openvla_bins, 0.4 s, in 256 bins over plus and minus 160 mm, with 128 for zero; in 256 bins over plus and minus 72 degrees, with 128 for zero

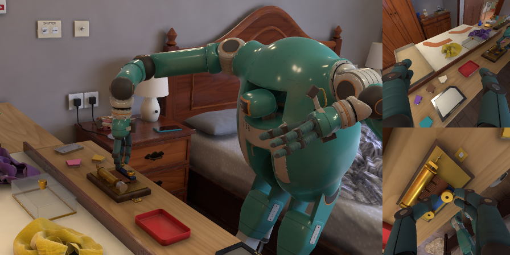R -221 107 1445, -6 95 30, 15 -29 95, 30, tips 0 -24 145, 12 23 147, -12 23 146. L 173 30 990, -93 36 3, -2 -15 99, 126, tips 0 75 145, 12 -74 147, -12 -74 147. Base. Camera 630, 7 -95 -31

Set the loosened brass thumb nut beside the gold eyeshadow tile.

127 128 129 123 215 155 61 128 128 128 128 128 128 128 128 128 128 128 128 128 128 128 255 128 128 128 128 128 128 128 128 128 128 128 128
